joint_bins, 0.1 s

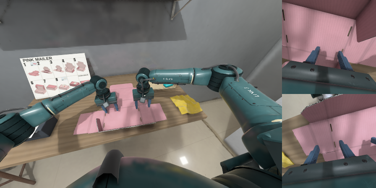R joints 86 33 -96 94 -95 82 -114, 481 -126 82, 1 0 -100, 7 100 0, 65. L joints 70 20 -77 76 74 -87 50, 524 65 49, 0 -9 -100, 7 99 -9, 59. Torso joints 379. Base. Head -14 41. Camera 111 -21 515, 73 -18 -66, -25 -97 0

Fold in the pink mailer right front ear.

131 141 130 150 129 131 136 68 126 124 124 128 123 127 133 218 128 128 128 128 128 128
